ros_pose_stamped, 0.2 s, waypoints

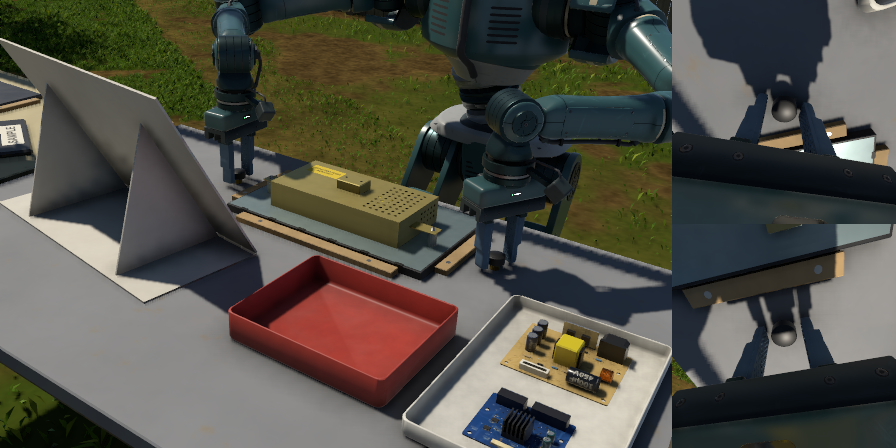R 496 -246 21, 0 1 -100, 100 2 0, 38. L 496 249 21, -1 1 -100, 87 -49 -1, 38. Base. Camera 1392 586 520, -74 -51 -44, -58 81 3
right_pose: {position: {x: 0.4964, y: -0.2457, z: 0.0206}, orientation: {x: -0.701, y: -0.714, z: -0.001, w: 0.003}}
right_gripper: {position: 0.0383}
left_pose: {position: {x: 0.4957, y: 0.2492, z: 0.0205}, orientation: {x: -0.862, y: -0.507, z: -0.001, w: 0.006}}
left_gripper: {position: 0.0378}
base: {forward: 0.0000, left: 0.0000, turn_left: 0.000}

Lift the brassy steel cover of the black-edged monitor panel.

right_pose: {position: {x: 0.4963, y: -0.2457, z: 0.0206}, orientation: {x: -0.855, y: -0.519, z: -0.002, w: 0.002}}
left_pose: {position: {x: 0.4957, y: 0.2492, z: 0.0205}, orientation: {x: -0.866, y: -0.499, z: -0.001, w: 0.006}}
base: {forward: -0.0002, left: -0.0001, turn_left: 0.000}
